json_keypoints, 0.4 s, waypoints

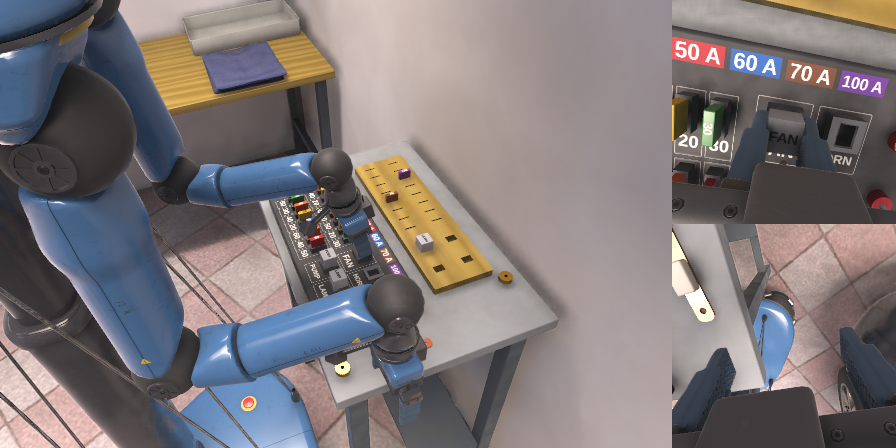R 361 -284 67, 0 0 -100, 0 -100 0, 94. L 433 35 65, 22 0 -98, 0 -100 0, 28. Base. Camera 188 -635 806, 20 70 -69, 94 -34 -7
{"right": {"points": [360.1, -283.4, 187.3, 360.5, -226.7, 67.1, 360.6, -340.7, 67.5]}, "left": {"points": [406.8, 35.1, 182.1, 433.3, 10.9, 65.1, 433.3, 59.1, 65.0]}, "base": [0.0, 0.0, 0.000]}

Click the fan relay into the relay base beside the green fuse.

{"right": {"points": [362.9, -283.9, 186.7, 363.0, -227.2, 66.5, 363.0, -341.2, 66.8]}, "left": {"points": [408.6, 35.6, 182.1, 433.7, 5.1, 64.8, 433.7, 65.4, 64.7]}}
